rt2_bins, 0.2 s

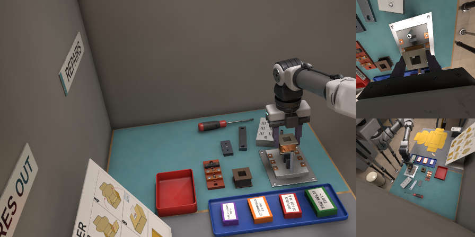R 565 -79 92, 0 0 -100, -100 0 0, 50. Base. Camera 846 821 785, 2 -85 -53, -99 6 -13

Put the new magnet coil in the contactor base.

0 128 128 124 128 128 128 151 128 128 128
